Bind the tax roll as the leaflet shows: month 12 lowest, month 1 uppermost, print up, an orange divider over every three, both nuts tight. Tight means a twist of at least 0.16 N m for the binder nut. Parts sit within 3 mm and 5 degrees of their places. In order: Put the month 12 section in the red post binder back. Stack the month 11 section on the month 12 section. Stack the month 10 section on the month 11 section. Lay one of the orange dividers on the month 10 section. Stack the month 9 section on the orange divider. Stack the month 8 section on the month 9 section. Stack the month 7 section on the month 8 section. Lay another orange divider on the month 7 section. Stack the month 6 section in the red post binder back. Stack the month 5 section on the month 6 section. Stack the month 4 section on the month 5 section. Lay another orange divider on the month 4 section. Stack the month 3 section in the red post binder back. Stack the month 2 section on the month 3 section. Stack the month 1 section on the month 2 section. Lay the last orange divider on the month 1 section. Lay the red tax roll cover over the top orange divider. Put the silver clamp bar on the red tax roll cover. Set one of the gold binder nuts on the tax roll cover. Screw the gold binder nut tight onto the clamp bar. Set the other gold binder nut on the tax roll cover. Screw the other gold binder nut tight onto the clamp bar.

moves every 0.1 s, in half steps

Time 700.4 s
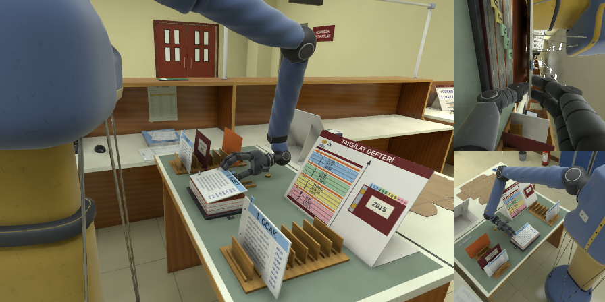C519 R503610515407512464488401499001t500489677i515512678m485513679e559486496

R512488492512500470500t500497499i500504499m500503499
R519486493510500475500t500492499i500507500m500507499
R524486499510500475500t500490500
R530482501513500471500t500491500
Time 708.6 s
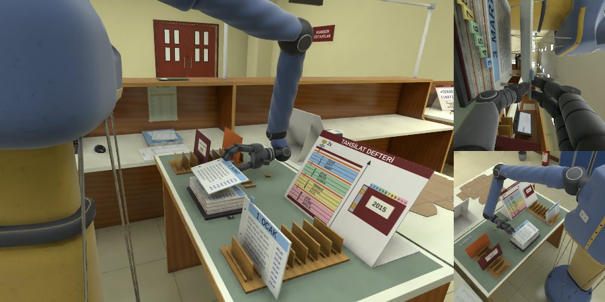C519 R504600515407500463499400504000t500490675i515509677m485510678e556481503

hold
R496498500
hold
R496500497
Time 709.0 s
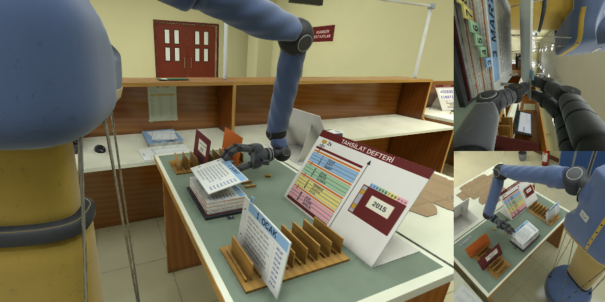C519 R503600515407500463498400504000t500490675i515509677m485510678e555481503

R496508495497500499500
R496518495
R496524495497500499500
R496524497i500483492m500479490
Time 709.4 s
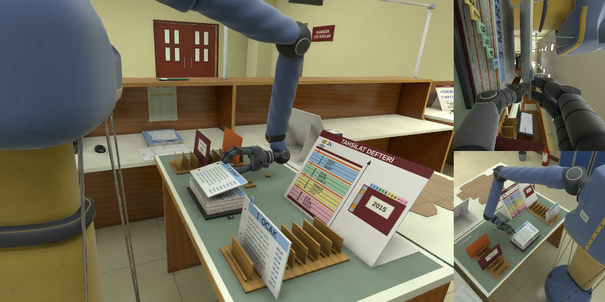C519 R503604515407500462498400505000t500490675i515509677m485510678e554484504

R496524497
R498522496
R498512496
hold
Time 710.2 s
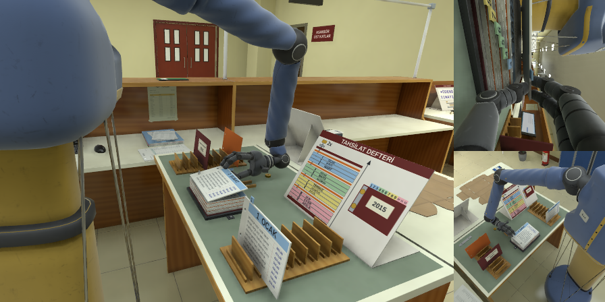C519 R503609515407500463498400505000t500490675i515509677m485511678e553488504

R497496495511500472500t500499500i500501500m500501500
R504492494513500467500t500498500i500502500m500502500
R511490495512500470500t500497500i500503500m500503500
R518488496510500475500t500496500i500505500m500505500
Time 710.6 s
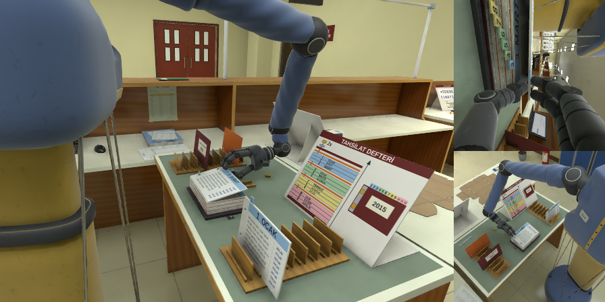C519 R505609514410524463476403496004t500486676i515512678m485513678e564480489

R523486502510500475500t500491500i500508500m500507500
R528480507513500471500t500490500
R527462505515498468500t500493501
R521442501519498466500t500499501
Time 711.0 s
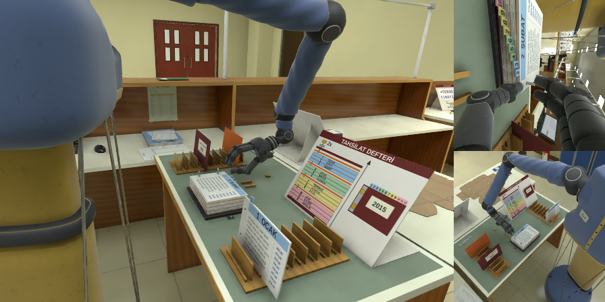C519 R510605516417544466457410487021t500476676i515519678m485519679e572470476

R513432489521498465500t500502501
R506432471519496466500
R494436443517496467500
R485440418515498468500
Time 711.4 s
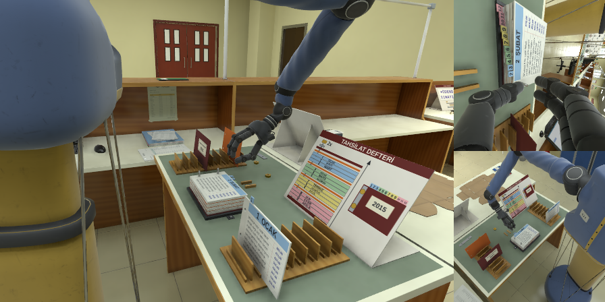C519 R512593510432568472437426474019t500478677i515520678m485520679e579455453

R481446398512500470500e518454364
R485452392511500472500e513458367
R489460387511500477500e501460370
R496464386508500480500e495456380
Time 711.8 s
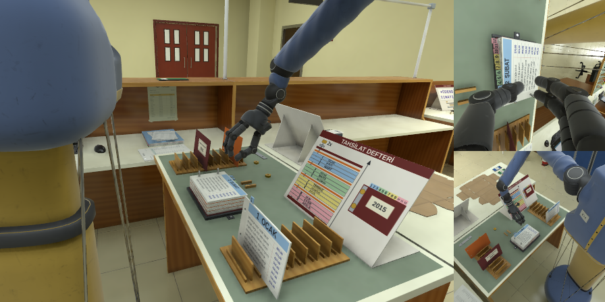C519 R510583489448583479423444468019t500478677i515520678m485520679e582445424

R500474386505500482500e490460389
R504478389506500484500e483458393
R505480388506500484500e479452388
R505478384506500484500e471450385
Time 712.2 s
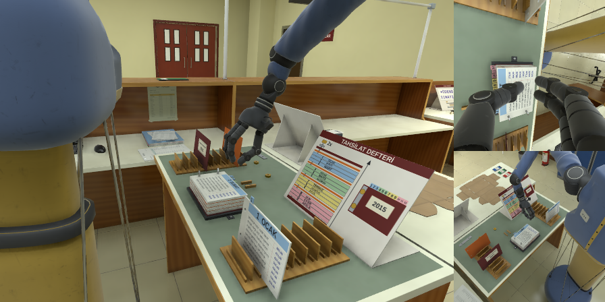C519 R511579466459590484417456466019t500478677i515520678m485520679e578436399

R506478386506500486500e463448387
R506480386506500486500e455446386
R509486386506500484500e450448389
R512492387505500482500e445450391
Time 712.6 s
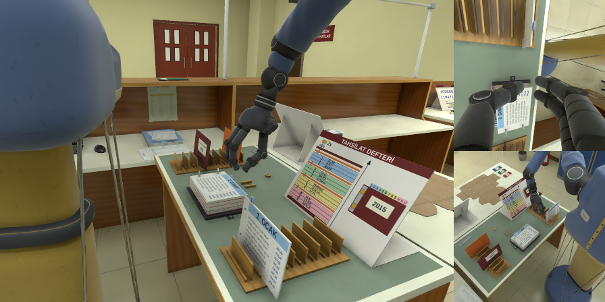C519 R513575442469594488413467464019t500478677i515520678m485520679e569424375

R520504390505500482500e441456393
R523516397505500482500e442466404
R519532420506502484500e454492429
R511546446504502485500e474518452
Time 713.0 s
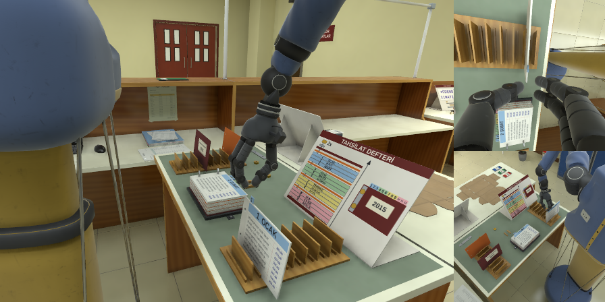C519 R518579421481598492409480464019t500478677i515520678m485520679e557418354

R503550474503500488500
R496542493504500489500
R494524501
hold
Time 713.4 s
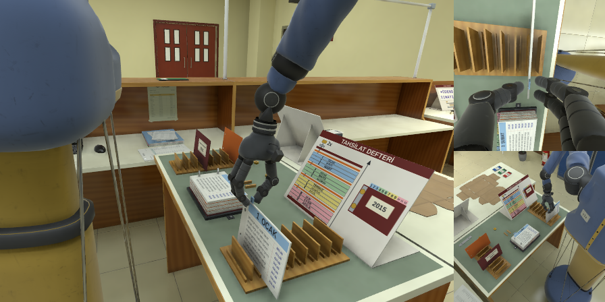C519 R518588417488599495408487464019t500478677i515520678m485520679e556424351

R496498500
hold
Rt500505500i500497501m500495500
R496504506500498500500t500506500i500496501m500494500
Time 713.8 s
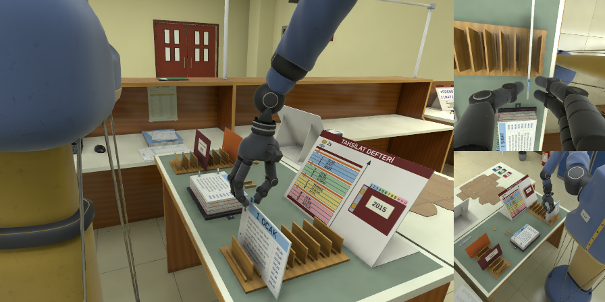C519 R518588417488599495408487464017t500479677i515519678m485519679e556424351

R495508512t500506500i500495500m500494500
R495510512500498500500t500506500i500494500m500494500
R495510509t500506500i500494500m500494500
R495508504t500506500i500494500m500494500e503518501
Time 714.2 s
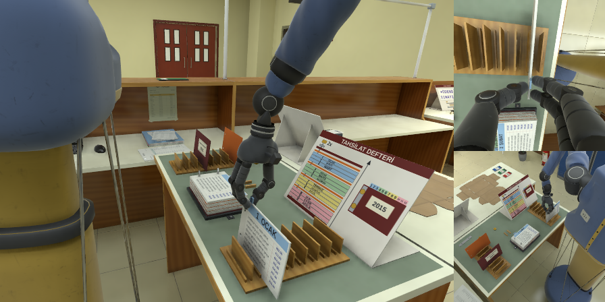C519 R517590418488599495408487463003t500487677i515513679m485512679e558426353

R496504502t500501499i500494499m500498499e500512496
Rt500509495i500493496m500492496e500508500
Rt500519490i500487493m500485492
Rt500526486i500482491m500481490
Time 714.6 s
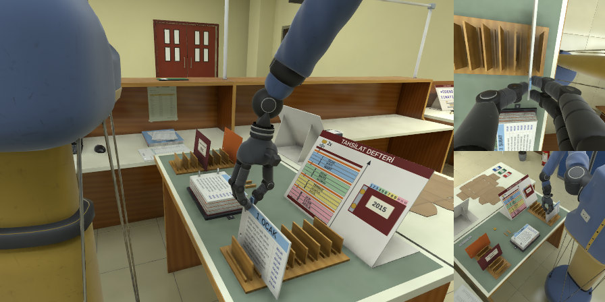C519 R517591418488599495408487463000t500489676i515510678m485510678e558428353

Rm500481491
Rt500524487
R496498502
R497498504
R495498504
R497498504
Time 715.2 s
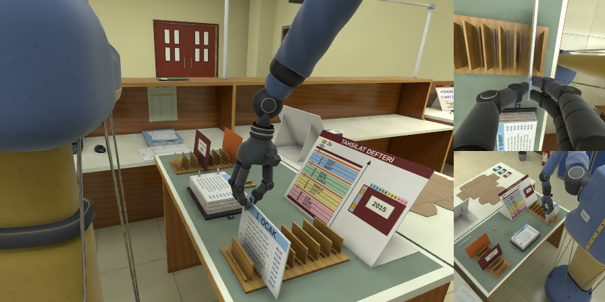C519 R517591419488599495408487462000t500489676i515510678m485509678e559428353

hold
hold
hold
R502478504498500505500
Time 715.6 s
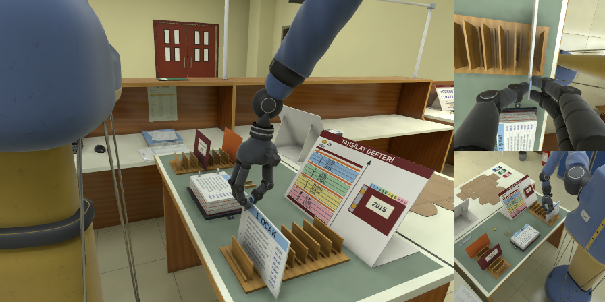C519 R517591419487599495408486463000t500489676i515510678m485509678e559428353

R505454506495500513500
R507428514492500520500e500446518
R509412527490500520500e501446520
R504406545493500517500
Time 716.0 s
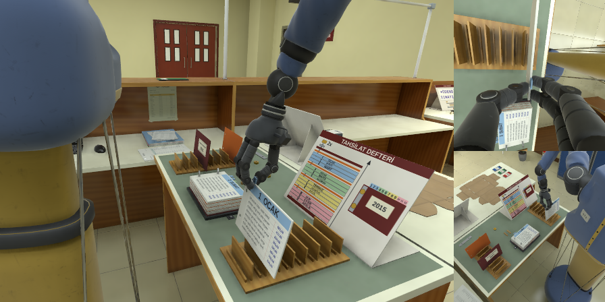C519 R519575422475596490411473463000t500490676i515510678m485509678e558418356

R501406562495500512500
R499406572494500510500e514472538
R499408576495500509500e513482536
R498410577495500509500e515486535
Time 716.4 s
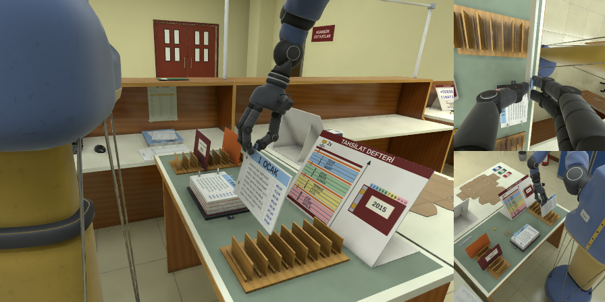C519 R519556437469594487413466464000t500490676i515510678m485509678e559410361

R497414580495500512500e522492545
R488434590493500517500e539514570
R481460603491500522500e556536595
R476484614489500528500e564556622
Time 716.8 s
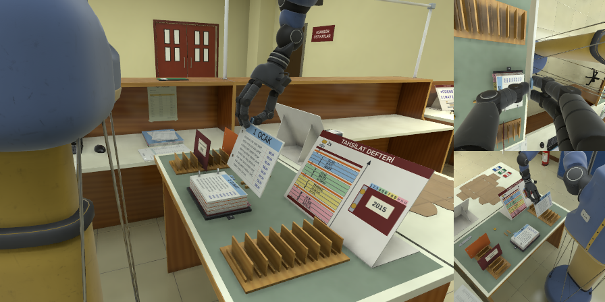C519 R517544455457589483418454466000t500490676i515510678m485509678e566412374

R471500619488500530500e563566634
R469508618486500531500e557570639
R467514614486500531500e547572642
R466528608486500531500e539572643
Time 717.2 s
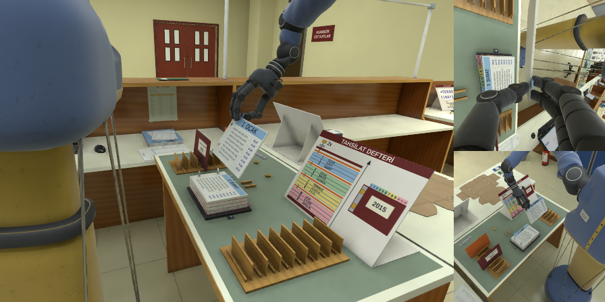C519 R511547479439575475431434472000t500490676i515510678m485510678e577426401

R470544602488500530500e526576645
R475560595488500530500
R478572587488500530500
R479580579488502530500
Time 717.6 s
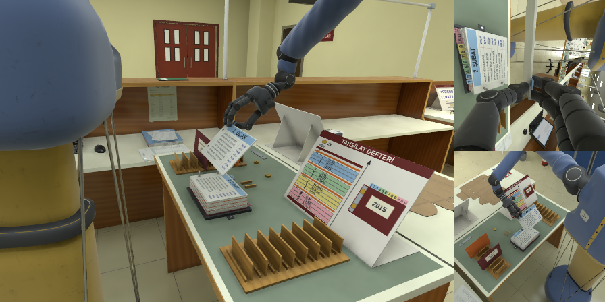C519 R506558497426559469445419478000t500490676i515510678m485510678e582441432

R481584574488502530500
R485582561488502530500
R490582547487502529500
R493576532486502527500
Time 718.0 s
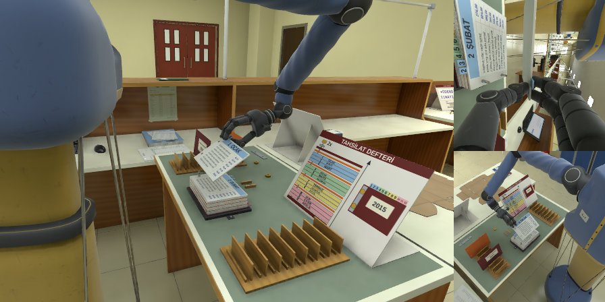C519 R503578512413535465468406488000t500490676i515510678m485510678e578460459

R495568518485500525500e454588620
R496562511487500524500e444580623
R497548508489500519500e441560616
R496538502492500515500e440544609
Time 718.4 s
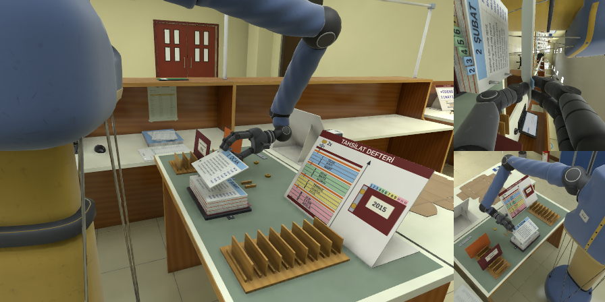C519 R503590515409517463483401496000t500490676i515510678m485510678e569475481

R497528499493500512500e435526617
R495528498494500510500e426524623
R494528501494500510500e420516624
R496534500493500512500t500522488m500480490e423516611
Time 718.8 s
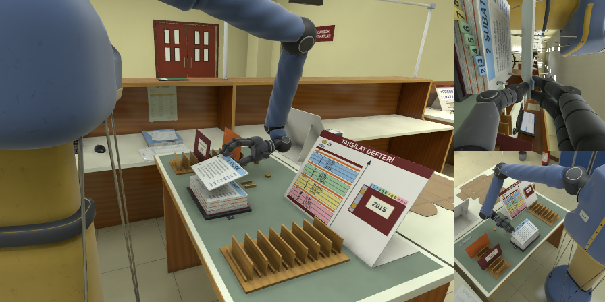C519 R503595516408509463491400500000t500490676i515510678m485510678e557481501

R496532500492498515500e429524588
R498520496494498510500
R497504495
hold
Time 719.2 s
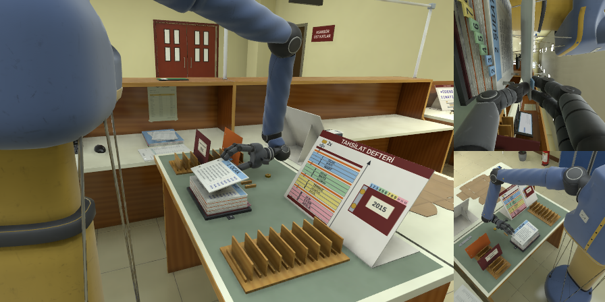C519 R503600516407500462498400504000t500490676i515510678m485510678e549483512

hold
hold
hold
hold
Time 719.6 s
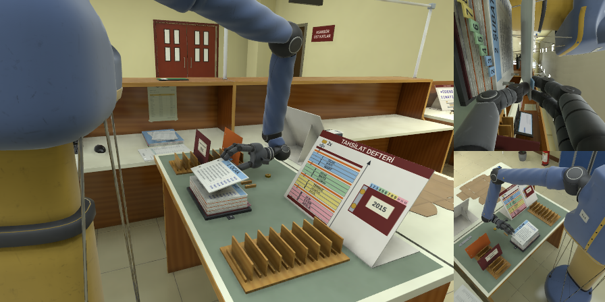C519 R503600516407501462498400504000t500490676i515510678m485510678e549483512

hold
R497496495
R496496493
R496496493498500501500
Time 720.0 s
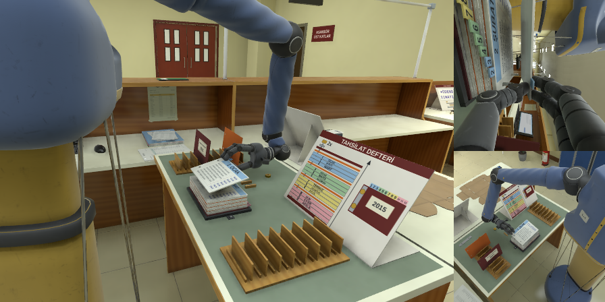C519 R503600515407501462498400504000t500490676i515510678m485510678e549483511

hold
hold
R496498497
R495506494503502501500
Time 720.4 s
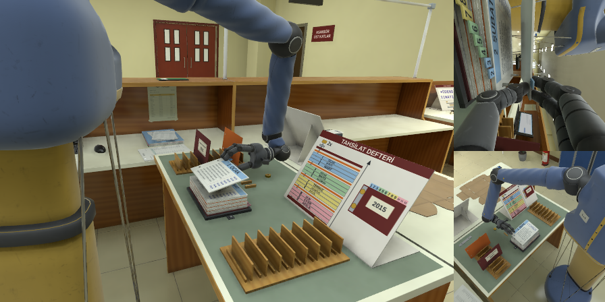C519 R503600515407500462498400504000t500490676i515510678m485510678e549483512

R496516491e498522492
R496520493t500522489m500479490e495526494
R496520497e489526501
R495520498e489526501
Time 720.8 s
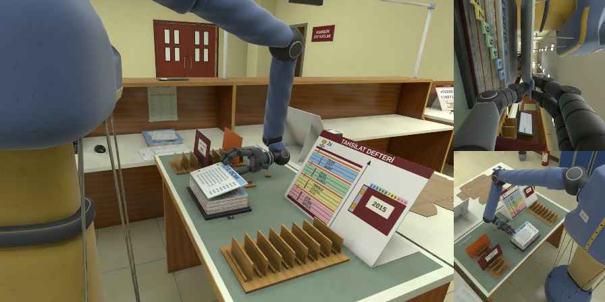C519 R503605515407500463499400504000t500490676i515510678m485510678e549487510

R496520497
R498510496502502499500
R498502496
hold
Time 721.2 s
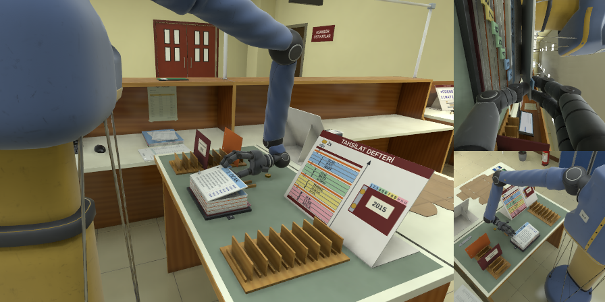C519 R503607515407500463499400503000t500490676i515510678m485510678e549489508

hold
R496498495505500491500t500511495i500491496m500489495e515496481
R495500494506500481500t500500499i500499500m500499500e543484448
R501498493511500472500t500498500i500501500m500501500e563474416
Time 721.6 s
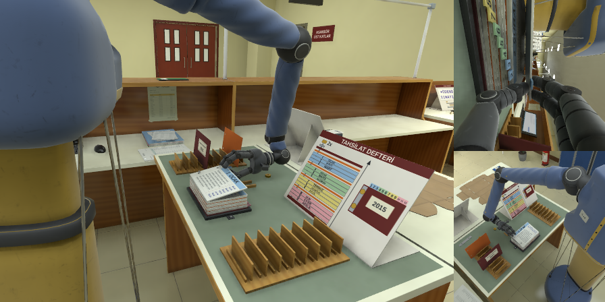C519 R503608514408509463490400500000t500489675i515511678m485512679e554487502

R506494495513500467500t500497500i500502500m500502500
R513490498510500471500t500496500i500503499m500502499
R516488506508500476500t500492500i500508500m500508499
R519486515510500475500t500491500m500507499
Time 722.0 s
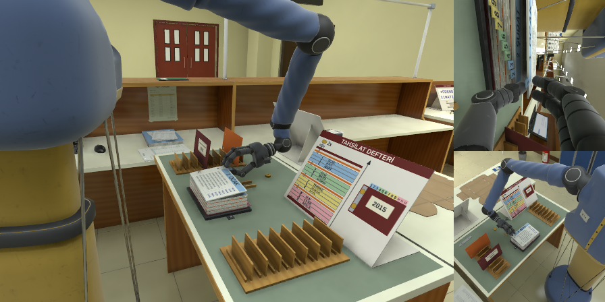C519 R506607515411528464473404493009t500484676i515515678m485515678e566480485

R523480520513500471500t500492501m500505500
R523460515517500467500t500494501
R519440511518498464500t500498500
R516426514518498464500t500502500
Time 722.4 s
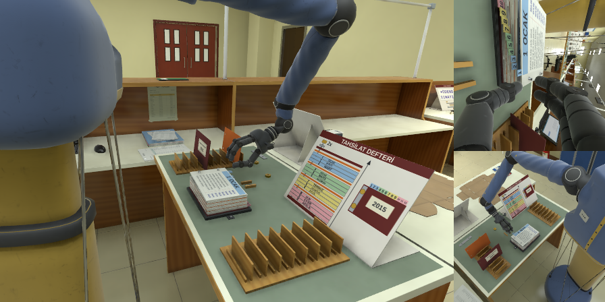C519 R511599519422554468450416481022t500475676i515520678m485520678e574467471

R511422528518498464500
R505422547516500463500
R499420565516500463500t500501500
R494420579516498463500
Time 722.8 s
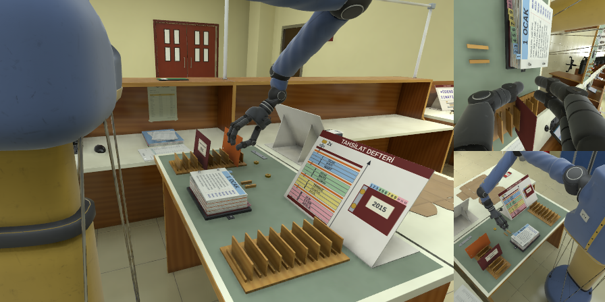C519 R513584530439576476430435472019t500478676i515520678m485520678e578457459

R493424586514498464500
R492436593513500467500
R492452602512500470500e484500563
R490474607509500473500
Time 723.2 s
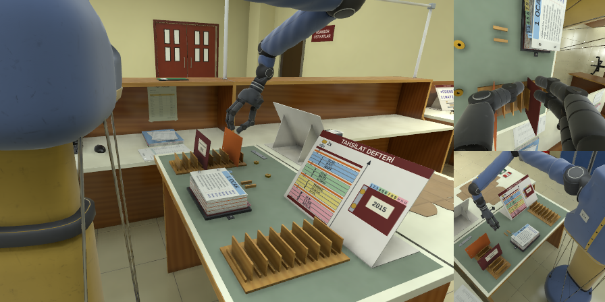C519 R513573550458589483417455467019t500478676i515520678m485520678e577455465

R490486616508500476500
R487498615508500480500
R488504613507500483500
R490506612506500481500e453508599
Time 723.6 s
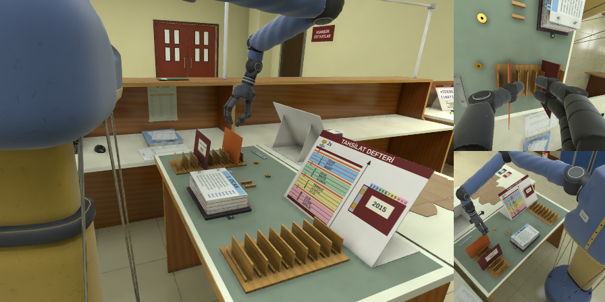C519 R512573572469594487412467465019t500478676i515520678m485520678e570458485

R489506610508500480500
R487506611509500482500
R485508610507500483500
R478514609506500484500e430500603
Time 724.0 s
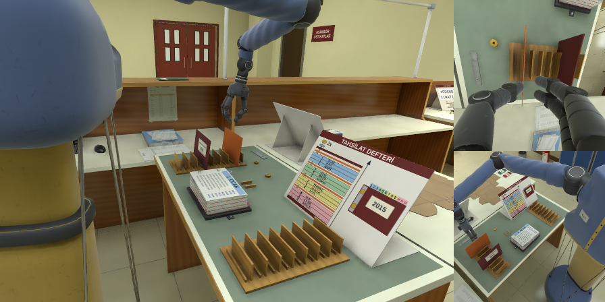C519 R510575599482598492409480463019t500478676i515520678m485520678e559459504

R471524601505502487500e426490603
R469538578504502489500
R473550544
R484556512
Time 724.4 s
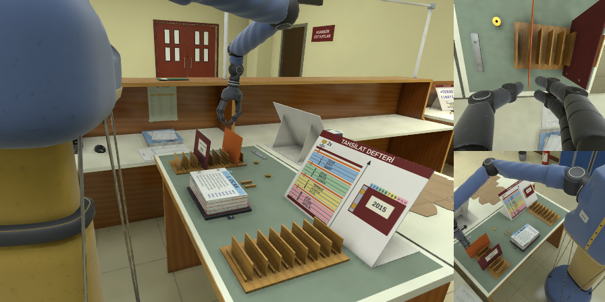C519 R505583613487599493408486464019t500478676i515520678m485520678e546459521

R493546495
R497528488
R496508493502500499500
hold
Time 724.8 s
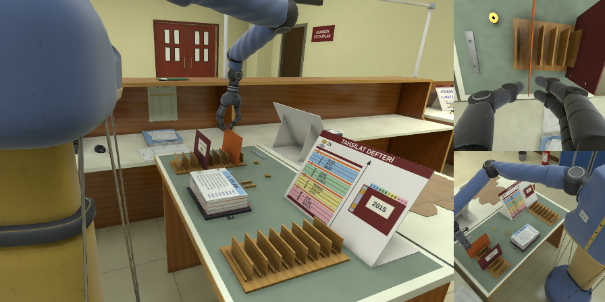C519 R505589613488599494408487464019t500478676i515520678m485520678e545462522

hold
R499478498
R504454494
R503438474
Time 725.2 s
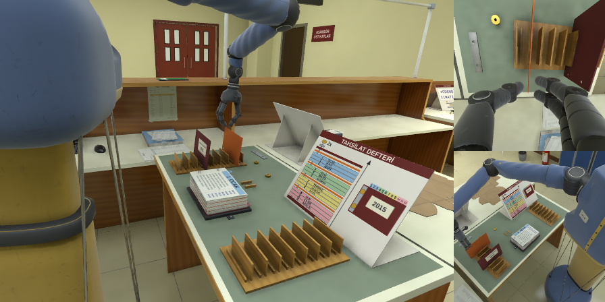C519 R505584612488599494408487464019t500478676i515520678m485520678e546461521

R500438449501500497500
R494460419
R487484397501500497500e548490439
R485500383e549494432
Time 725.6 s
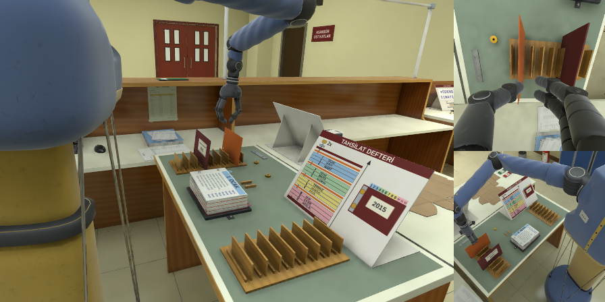C519 R504577595490599496407490464019t500478676i515520678m485520678e556457508

R483500384499498498500e545498429
R484500385499498498500e540502431
R483502384499498498500e539498430
R483502384499500498500
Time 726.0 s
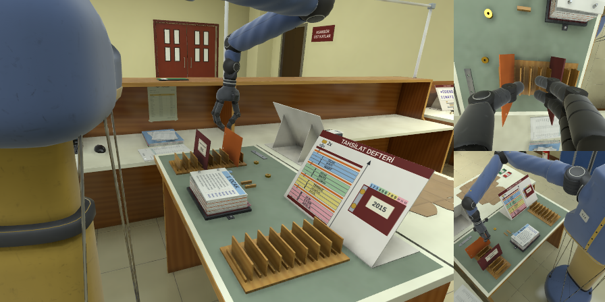C519 R501578571492600497408492463019t500478676i515520678m485520678e566455493

R482504382501500497500
R482504386
R482512386499500498500
R480518392499500498500
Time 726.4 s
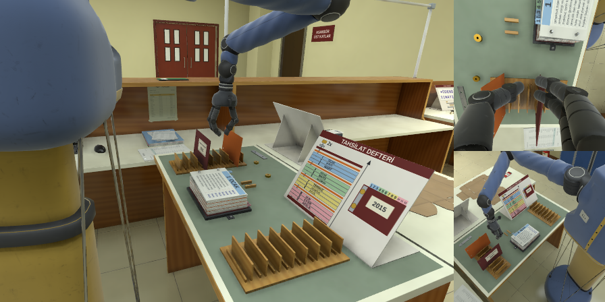C519 R498579550494600498407494463019t500478676i515520678m485520678e572456479

R479522394501500497500
R479526397501500497500
R476530401501500497500e510498466
R477534402498500496500
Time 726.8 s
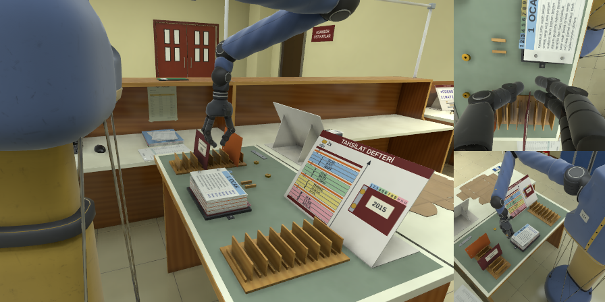C519 R493586526497600499407497463019t500478676i515520678m485520678e575457471

R477534407500500496500
R478536404
R478534409501500497500
R482542422
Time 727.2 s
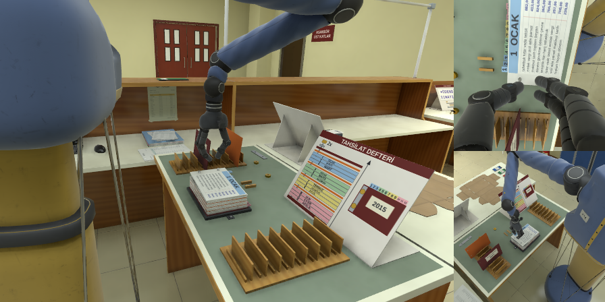C519 R489593510500600499407499463019t500478676i515520678m485520678e576459467

R488552444499502498500
R495554467
R499546485500500500500
R499524494
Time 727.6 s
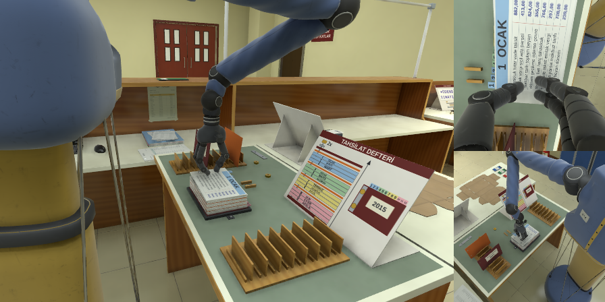C519 R488605502501600499407500463019t500478676i515520678m485520678e575463469

R498506496
hold
hold
hold
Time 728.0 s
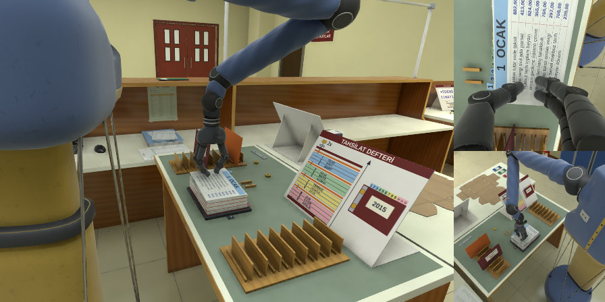C519 R488605501500600499407500463019t500478676i515520678m485520678e575463469

R500502500
R500506500500498500500
R499508498500496500500
R499510498
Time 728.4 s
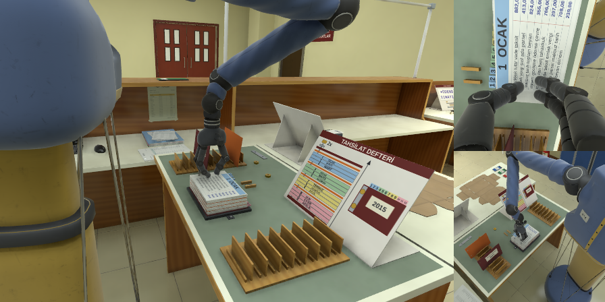C519 R489607502500600499408500462019t500478676i515520678m485520678e575463469

R499506498500498500500
hold
hold
hold
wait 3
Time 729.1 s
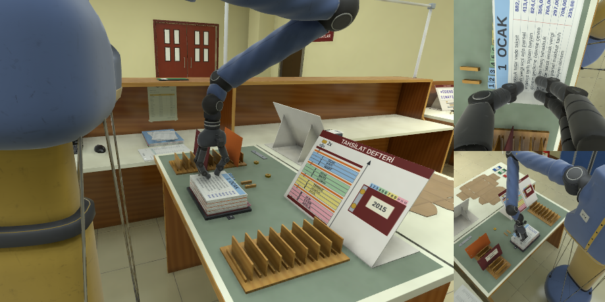C519 R489608502500600499408500461019t500478676i515520678m485520678e575464470

R497478499
R498456501
R505436511501500502500
R513428527
